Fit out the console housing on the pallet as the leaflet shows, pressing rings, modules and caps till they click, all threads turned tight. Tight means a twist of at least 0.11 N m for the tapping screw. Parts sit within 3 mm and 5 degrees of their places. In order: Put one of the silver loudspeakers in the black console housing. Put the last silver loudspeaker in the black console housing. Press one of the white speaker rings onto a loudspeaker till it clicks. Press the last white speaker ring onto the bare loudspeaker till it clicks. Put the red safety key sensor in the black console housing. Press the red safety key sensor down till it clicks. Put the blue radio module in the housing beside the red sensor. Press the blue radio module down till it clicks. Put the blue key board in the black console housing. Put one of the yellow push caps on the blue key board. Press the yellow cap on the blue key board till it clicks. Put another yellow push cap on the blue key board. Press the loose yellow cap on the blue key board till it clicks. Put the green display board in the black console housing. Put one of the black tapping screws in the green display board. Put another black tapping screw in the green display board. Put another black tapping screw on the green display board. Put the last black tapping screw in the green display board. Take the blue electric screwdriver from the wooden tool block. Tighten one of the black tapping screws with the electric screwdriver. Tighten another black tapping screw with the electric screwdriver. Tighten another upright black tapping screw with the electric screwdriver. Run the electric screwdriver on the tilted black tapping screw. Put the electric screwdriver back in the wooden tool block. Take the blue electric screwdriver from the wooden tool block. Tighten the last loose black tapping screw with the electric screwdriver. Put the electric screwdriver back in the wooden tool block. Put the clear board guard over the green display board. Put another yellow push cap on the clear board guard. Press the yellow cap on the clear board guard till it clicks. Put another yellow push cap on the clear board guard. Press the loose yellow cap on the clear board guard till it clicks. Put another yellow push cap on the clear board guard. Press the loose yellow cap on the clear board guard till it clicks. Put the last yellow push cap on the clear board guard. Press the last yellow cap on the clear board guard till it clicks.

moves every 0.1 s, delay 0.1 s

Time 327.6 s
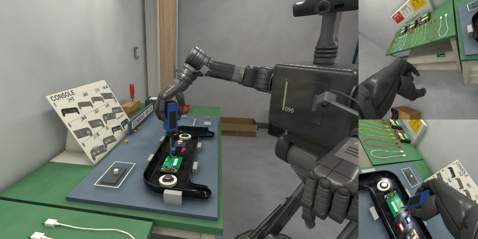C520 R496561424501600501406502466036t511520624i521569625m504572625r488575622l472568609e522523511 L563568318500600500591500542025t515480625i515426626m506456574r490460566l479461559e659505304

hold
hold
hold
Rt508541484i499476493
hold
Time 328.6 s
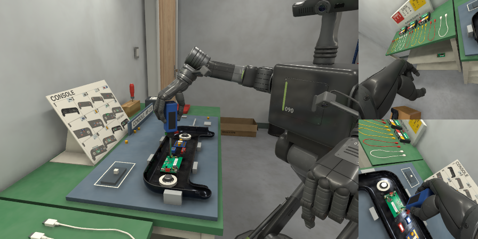C520 R496562424501600501406502466036t517521624i521572625m504572625r487573621l472568609e522523511 L563568318500600500591500542025t515480625i515426626m506456574r490460566l479461559e659505304

hold
Rt501539485i499474492r500496500
hold
R501508502t499539485
Rr501496499
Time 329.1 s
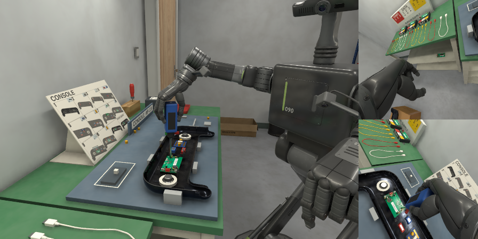C520 R496562424501600501406502467035t521522624i520572626m504571624r487569621l472568609e522523511 L563568318500600500591500542025t515480625i515426626m506456574r490460566l479461559e659505304

hold
R500508502t498540485
hold
hold
hold
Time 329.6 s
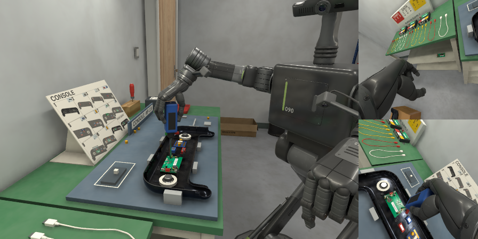C520 R496562424501600501406502467035t519521624i520572625m504571624r488570621l472568609e522523511 L563568318500600500591500542025t515480625i515426626m506456574r490460566l479461559e659505304

R500508502t498540485
hold
Rt511542484i500480493r500491498
Rt521544484i500486495r499490498
Rt524544485
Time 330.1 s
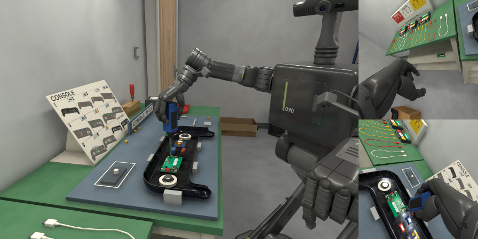C520 R496562424501600501406502465034t499519623i521565624m505572624r488578622l472568609e522524511 L563568318500600500591500542025t515480625i515426626m506456574r490460566l479461559e659505304

Rt525544484i499487496
Rt525544484
Rt526545483
Rt527545482i498486495
hold
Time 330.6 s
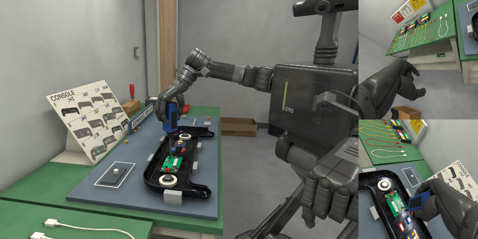C520 R496562424501600501407502465035t502519623i522566625m505573624r487578622l472568609e522524511 L563568318500600500591500542025t515480625i515426626m506456574r490460566l479461559e659505304

hold
R499508502
Rt525544482i498483494m498487496
R499507502
R499503502
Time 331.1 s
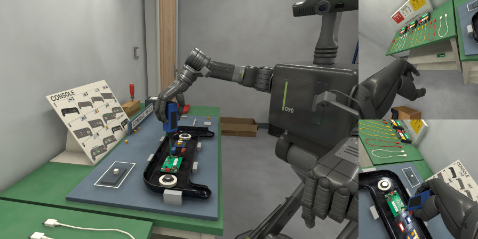C520 R496562424502600501407502464035t506520623i522567625m505573625r487577622l472568609e522524512 L563568318500600500591500542025t515480625i515426626m506456574r490460566l479461559e659505304

R499500502500501499500
R499499502500495500500
R500499502500489500500
R501499502500485500500
R501499501500484500500t517543482i498479493r500492498
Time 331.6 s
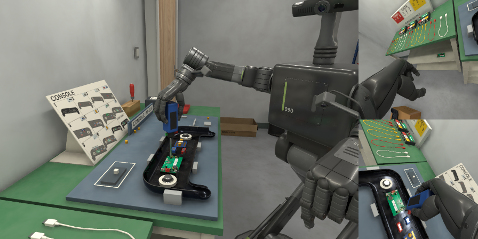C520 R496562425502600502411503455036t513520624i522570625m504573625r487574622l472568609e523524514 L563568318501600500591499542025t515480625i515426626m506456574r490460566l479461559e659505304

R502499501499484501500
R502499501499484501500
R502499501500484500500t509541483i500476493m500489497r501495499
R502499501500483500500
R502499501500483500500t503539484i500474492r501496499
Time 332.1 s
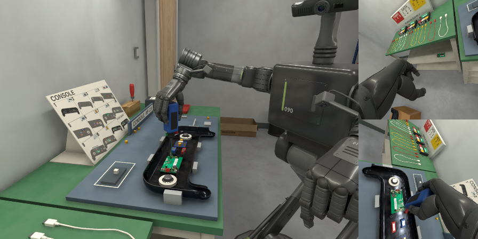C520 R496562425502600502428503430034t524522624i520573625m503571624r486569621l472568609e525527519 L562568318501600500591499542025t515480625i515426626m506456574r490460566l479461559e659505304

R502499501500484500500
R501499501500490500500t496538485m501492497r501497500
R501499501500498500500t494537485
R500499501500509499500
R500499500500514499500t493538485i502472492r500497500e499493497
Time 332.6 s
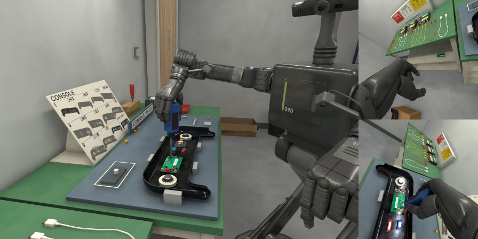C520 R497562425500600502445502417033t527523624i518573625m503569624r488565621l472568609e526528520 L563568318501600500591499542025t515480625i515426626m506456574r490460566l479461559e659505304

R501499499500511500500
R501499500t493538485r500495499
Rt493538485
hold
Rt494539484i500474492m501491497r501493498
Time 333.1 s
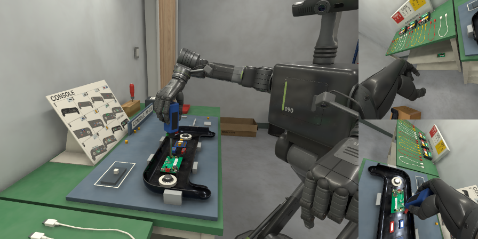C520 R497562425501600502434502425035t522522624i520572626m503570624r487567622l472568609e526526520 L563568318501600500591499542025t515480625i515426626m506456574r490460566l479461559e659505304

hold
Rt495540484
hold
hold
R501498501
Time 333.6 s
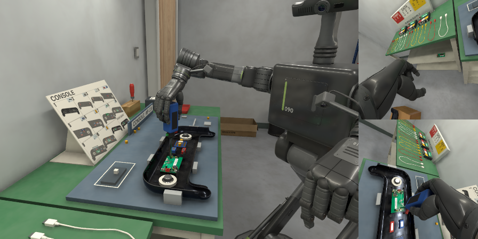C520 R497562425501600502434502425035t518521624i521571626m503571625r488569622l472568609e526526519 L563568318501600500591499542025t515480625i515426626m506456574r490460566l479461559e659505304

R501495501t497541484i499477493r501491497
R501494501
R500494500
hold
hold
